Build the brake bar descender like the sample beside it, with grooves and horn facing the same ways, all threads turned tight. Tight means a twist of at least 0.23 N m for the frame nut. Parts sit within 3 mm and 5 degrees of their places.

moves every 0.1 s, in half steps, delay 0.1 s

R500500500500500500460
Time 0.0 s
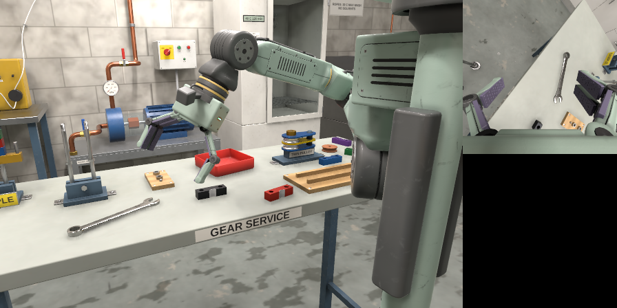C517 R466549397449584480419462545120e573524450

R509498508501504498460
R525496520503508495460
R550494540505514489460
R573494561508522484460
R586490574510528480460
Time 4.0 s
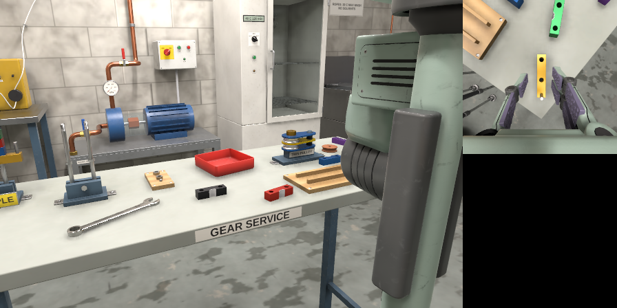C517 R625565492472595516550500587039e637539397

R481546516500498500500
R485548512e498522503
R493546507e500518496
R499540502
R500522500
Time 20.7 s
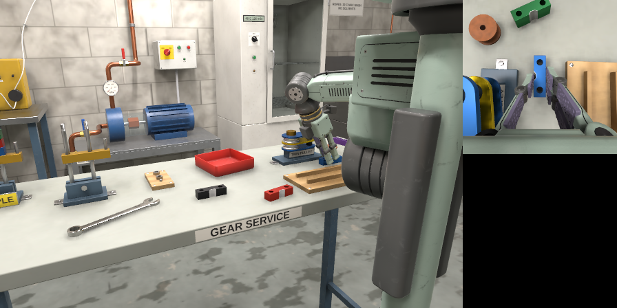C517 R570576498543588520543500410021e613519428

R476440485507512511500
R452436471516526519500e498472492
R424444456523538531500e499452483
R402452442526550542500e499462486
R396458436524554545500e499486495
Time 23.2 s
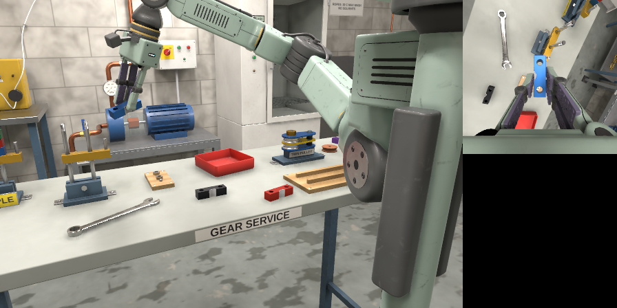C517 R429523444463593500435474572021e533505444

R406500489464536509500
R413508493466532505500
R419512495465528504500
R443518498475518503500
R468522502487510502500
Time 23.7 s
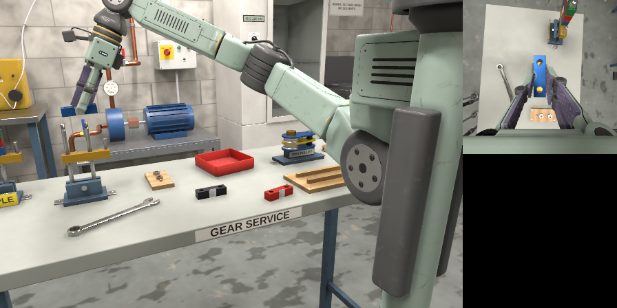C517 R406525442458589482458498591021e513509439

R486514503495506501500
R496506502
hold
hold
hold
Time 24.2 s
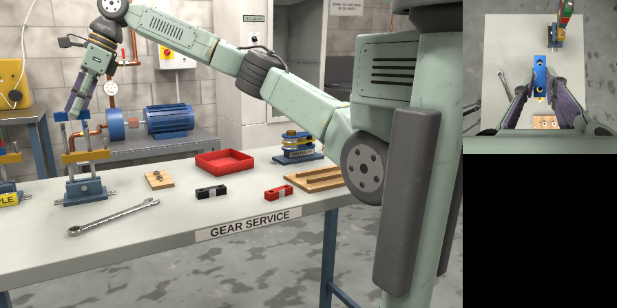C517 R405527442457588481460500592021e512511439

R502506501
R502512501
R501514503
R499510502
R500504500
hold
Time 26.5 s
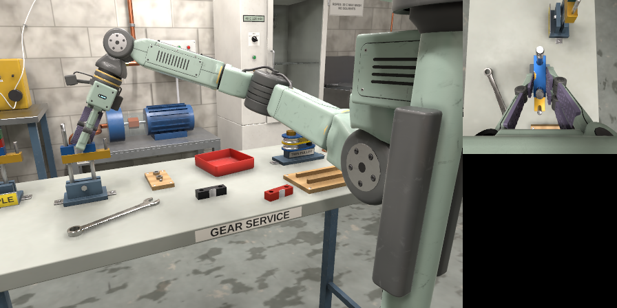C517 R405547442457588481460500592021e517522444

hold
R500500500
hold
hold
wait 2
R500478500
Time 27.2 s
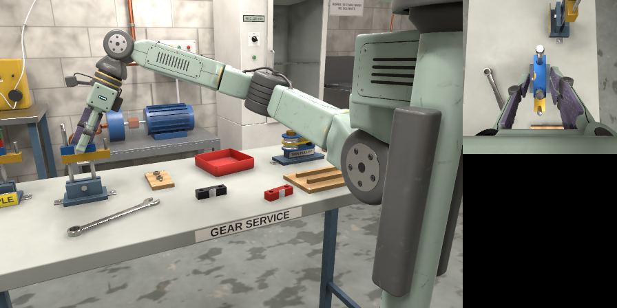C517 R405548442457588481460500592037e517522444

R500454500e495470490
R500428500e487454483
R504414500503498499509e483450478
R521426496515484502500e505458489
R544450497527468505500e534470506
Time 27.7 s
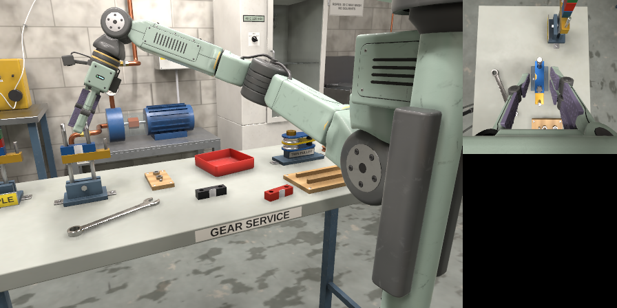C517 R405534442457588481460500591038e514514441

R567482498540456503500e562484521
R577506498547446503500e575494527
R580516495549442500500e579498525
R580516495550440498500e576500521
R585516496551438494500e577498516
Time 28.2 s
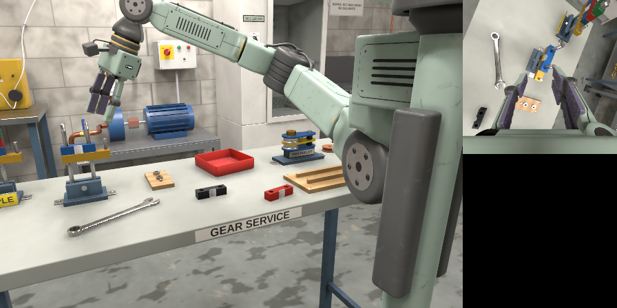C517 R424530441459591500424466555046e535510447

R585518496548440490500e573496512
R583518494546440486500e569498507
R583518494544438482500e563500504
R586520497541436478500e560500501
R585522496537436474500e558500500
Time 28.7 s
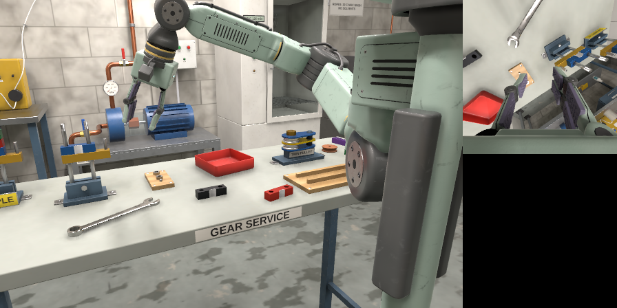C517 R447534440463591519407465487046e554510449

R584524493532438470500e555502498
R586524494530436467500e553504497
R588526495526436465500e547506496
R588528495521436461500e547508496
R589528493516434458500e545510495
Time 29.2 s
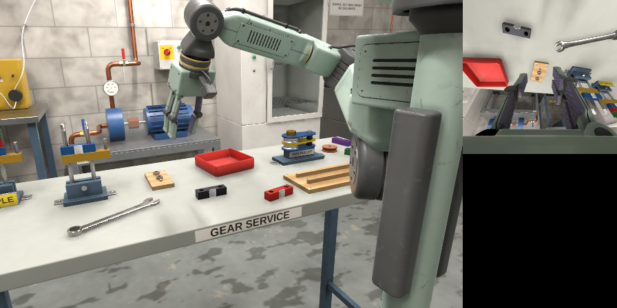C517 R471541438476593528428502431046e569511448

R586528494512434458500e553486483
R584530493509434459500e555482480
R589530493505434456500e554480477
R584530493502436454500e546482479
R581534493498438454500e536490482
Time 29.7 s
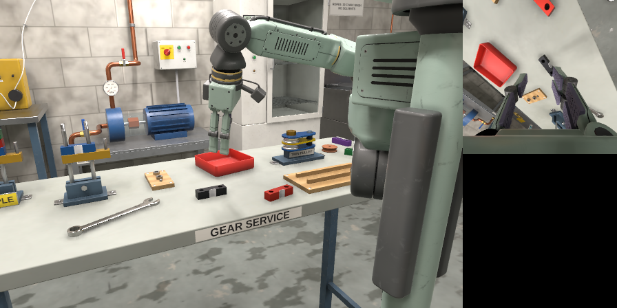C517 R494549436495596528487527405046e583508443

R581538493494440452500e528478477
R576542495491446450500e517480484
R569544495489452449500e499492497
R558544493487458452500e487502506
R543536496488470462500e486486501
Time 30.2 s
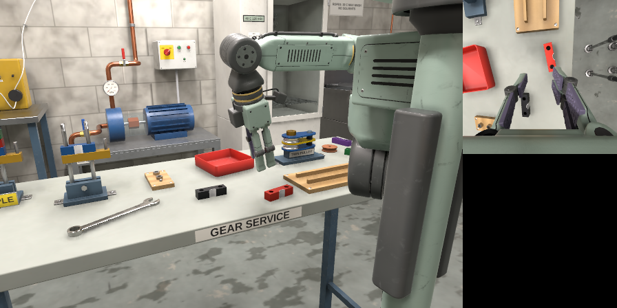C517 R514560435525593526546512412046e587506440

R527524498491482476500e489470491
R514512499497492486500e494474491
Re496488495
R500500500500500500500
hold
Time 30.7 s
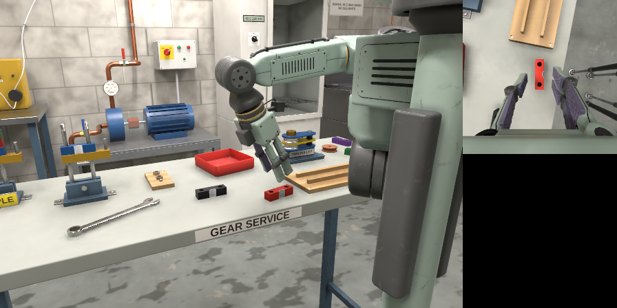C517 R520564434537590525557500418046e585501439

hold
hold
hold
R507516504500500500490
R514532511
R516542512
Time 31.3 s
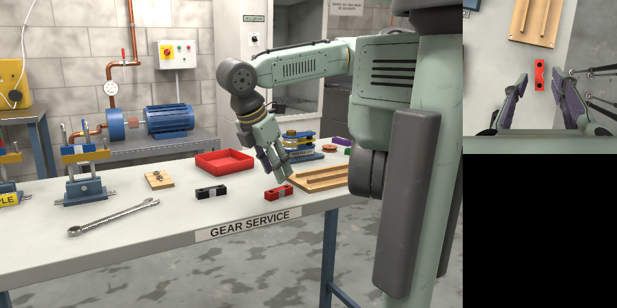C517 R521567435536590525557500418042e586502439

R513546510
R507544504
R502534501
R498520499
hold
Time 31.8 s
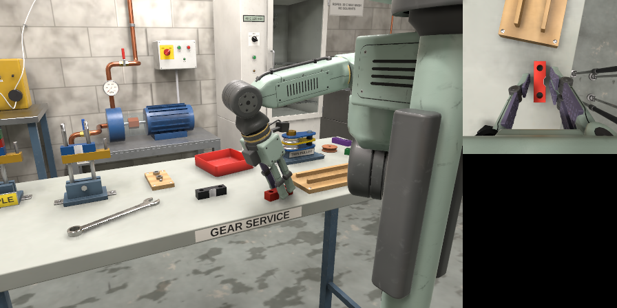C517 R523577436536590525557500418036e587508441

R500500500
R500498500500500500464
R500500500
hold
hold
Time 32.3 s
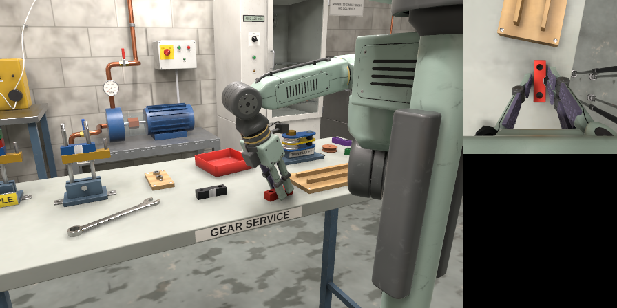C517 R523578436536590525557500418022e587508441

hold
hold
hold
hold
hold
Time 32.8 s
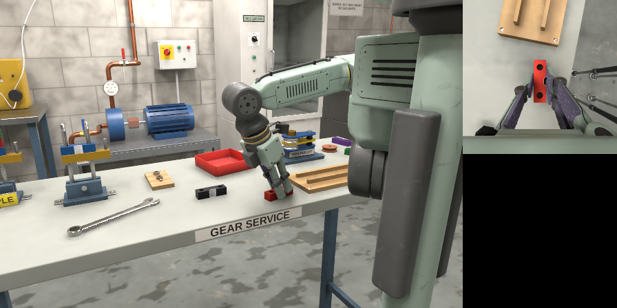C517 R523578436536590525557500418021e587508441

hold
R500480500e504484493
R495458501501502503500e507476488
R478442501506514513500e503474488
R458436503511528523500e497472489
R440444503514542534500e490476494
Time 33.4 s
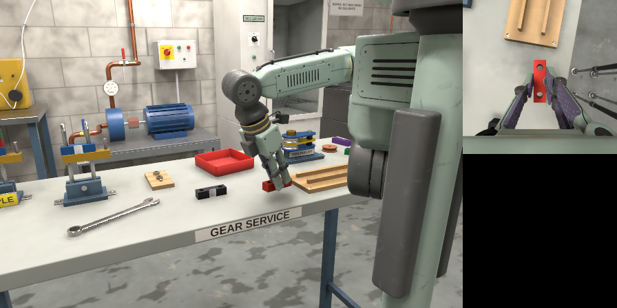C517 R521570437533591525553504415021e588504439

R422454504516552543500e488478497
R418460504515556549500e484486500
R418462504512556549500e482516515
R417460506508558549500e479524520
R417462506503558549500e478508513
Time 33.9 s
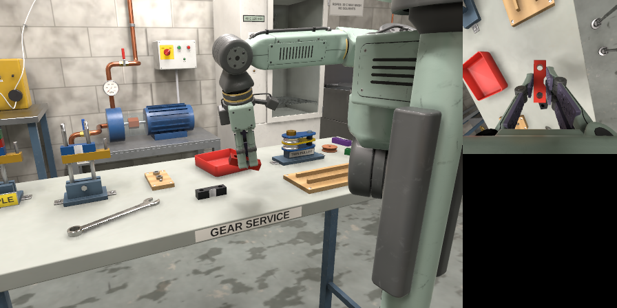C517 R499556437506596528497528404021e583502441

R415460504500560549500e472518518
R416460503497560547500e465524523
R414462503491560546500e462510517
R414462503486560543500e459498510
R414462503480562540500e446518519
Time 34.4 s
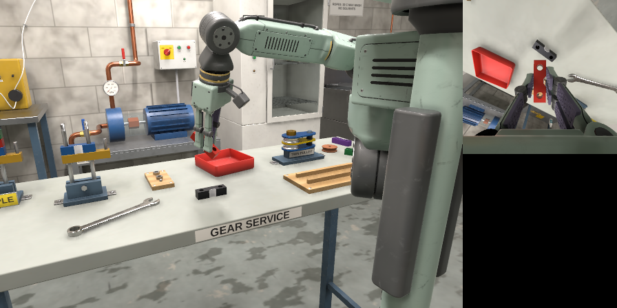C517 R476545439481594528437510423021e572504445

R414464503478562536500e439518519
R411464504473564533500e440502510
R412464502471564529500e441488501
R414466503468564525500e431496502
R411466504468564522500e417514506
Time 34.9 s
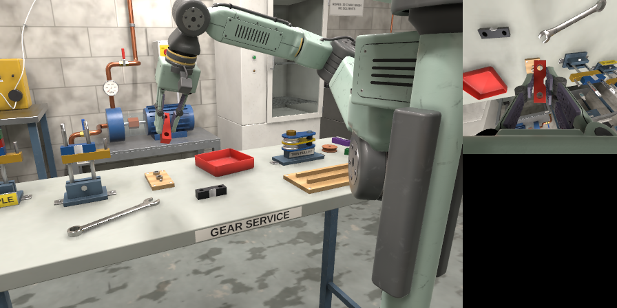C517 R452535440467592521407473473021e554505447

R409468503464564518500
R412470502463562515500
R415468502462564512500
R415468502462564509500
R416472503463560508500e422484471
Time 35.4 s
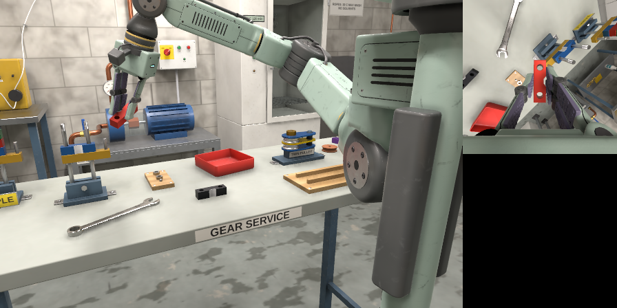C517 R428527440464593509416464541021e530505444

R421478503464558506500e425488469
R431486502464550506500e434498474
R441498501463542503500
R447506503461536502500
R454512502464532501500
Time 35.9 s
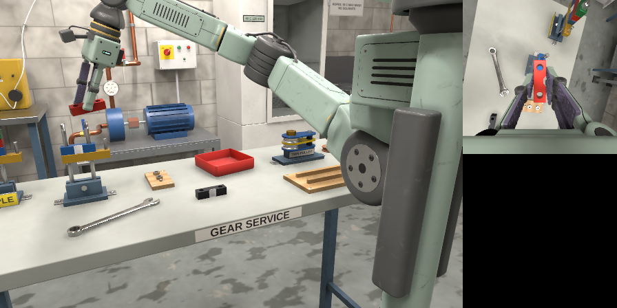C517 R411523441462592495444482581021e515505438

R467518501474522500500
R479522499486514501500
R491514499495506501500
R499504502
R502498501500500500500
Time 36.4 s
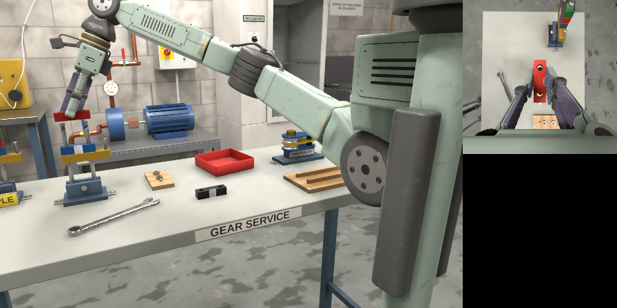C517 R403527441460590483460500592021e508510436

hold
hold
hold
R499506502
R501512503
R502514501
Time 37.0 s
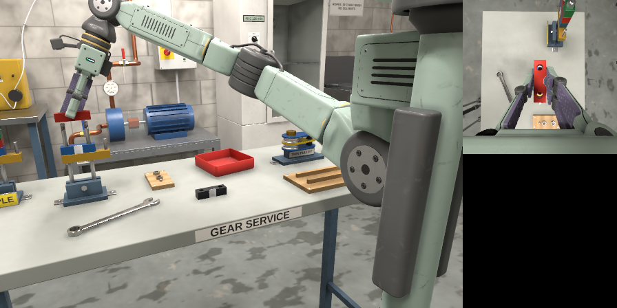C517 R403529441460590483460500592021e508510436

R500510500
R500506500
hold
hold
hold
R500520500
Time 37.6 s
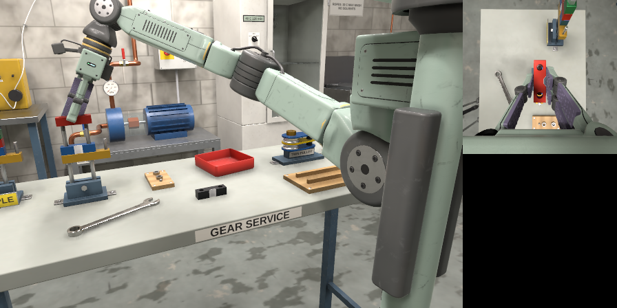C517 R403530441460590483460500592021e509511437

R500538500
R500550500e514522516
R500550500e515520514
R501540498
R500526500
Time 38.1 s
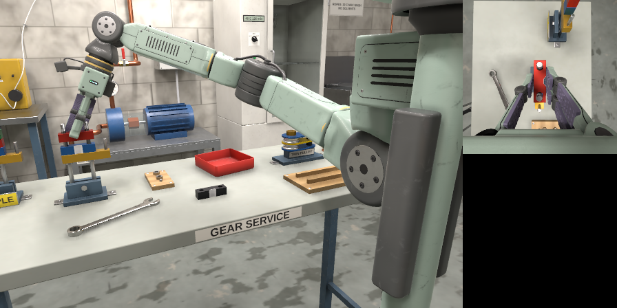C517 R403542441460590483460500592021e512517440

R502512501
hold
hold
R499506502
R499506502500500500516
hold
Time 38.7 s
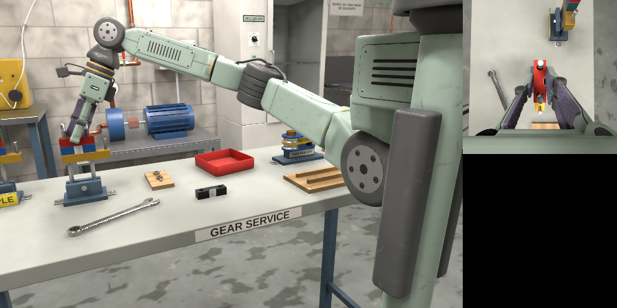C517 R403543441459590482460500592022e512518441

hold
hold
hold
hold
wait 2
R500480500
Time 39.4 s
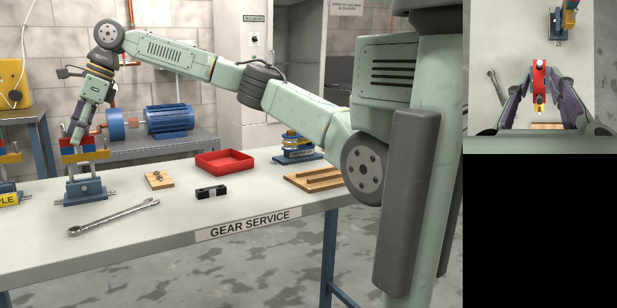C517 R403543441459590483460500592037e512518441

R500456500
R503432502501500498500
R513422510502502497509
R543444533508508495500e526458500
R575480562513516494500e569472526
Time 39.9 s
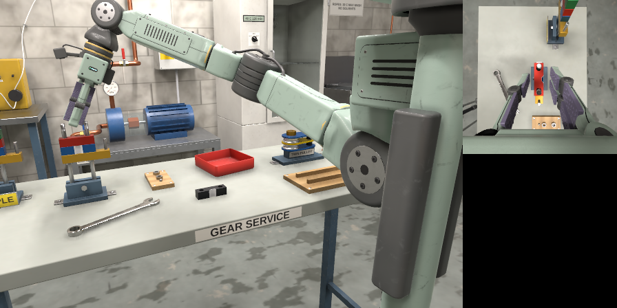C517 R405528443460590484461499592040e512509438

R596504580516522493500e592486537
R602512583516522493500e594492534
R600512582516522493500e589492526
R602512583517522492500e590488518
R603512584518522494500
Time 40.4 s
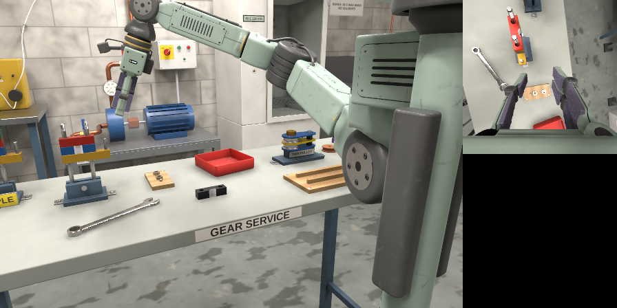C517 R430530464465593505480487597046e537506446

R603512581518522494500
R603514577515522495500e587496504
R607514577514520497500e592498500
R609514571513520498500e591504497
R612514566513520498500e594506492
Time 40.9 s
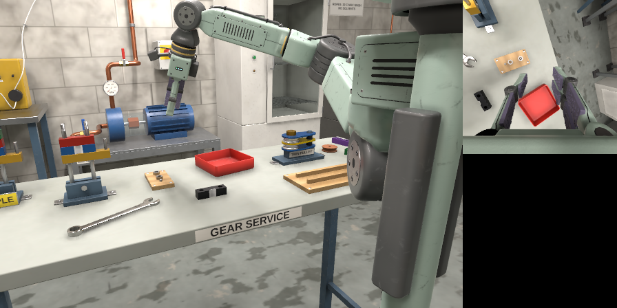C517 R459533485471592526498473596046e562506447

R615516561510520499500e592510488
R615516556508520502500e589514484
R618516553505518503500e590516480
R617516546503518502500e586516475
R624518543502518501500e586520470
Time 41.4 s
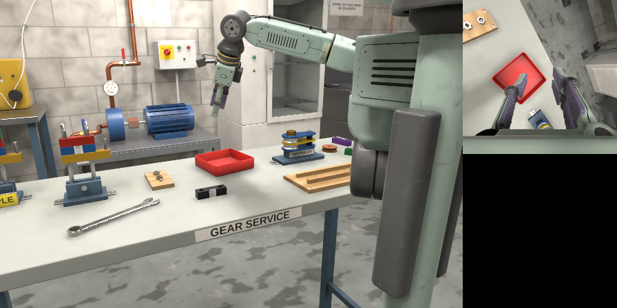C517 R490537501475589538516465592046e587510442

R624518536501516503500e581524467
R624518531498516503500e578526464
R626520528495516504500e573526460
R626520523495516504500e566524461
R627518519493514503500e564526457
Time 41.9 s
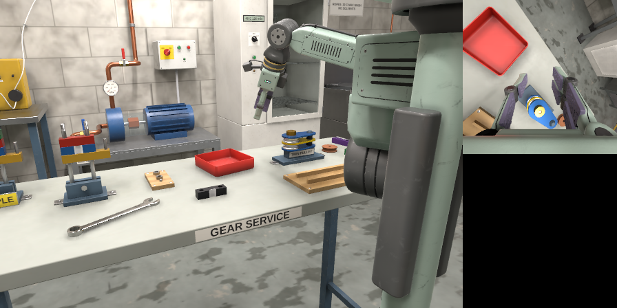C517 R521542509478589540530467589046e604516434

R630520518492514505500e559528457
R628520520492516505500e551526459
R627520519493516503500e541520464
R627520519493516503500e538522465
R626522516492514505500e533520466
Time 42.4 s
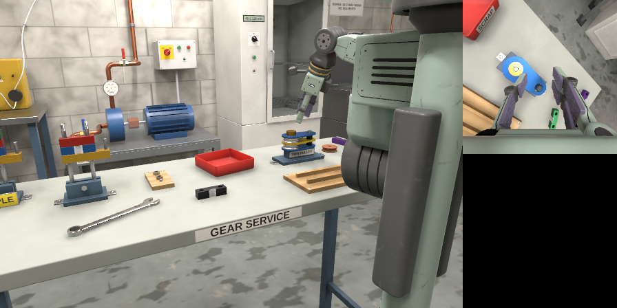C517 R559548515480590538545474586046e621524421

R624524512493514507500e531520465
R622532504493514512500
R617538496491514518500
R601544489491512523500
R588544483490508524500
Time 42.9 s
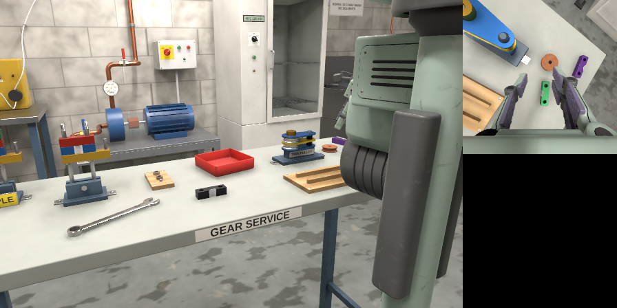C517 R592556516473590534558487581046e629534412

R563536485493506519500e515530479
R542526488494504513500
R520514494498502508500
hold
R500500500
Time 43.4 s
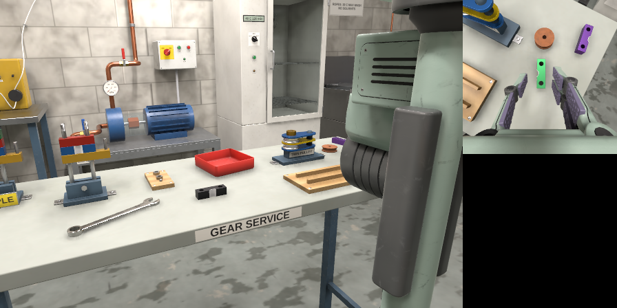C517 R604563513461587531562500579046e632539409

hold
hold
hold
hold
R496516507500500500489
R493536512
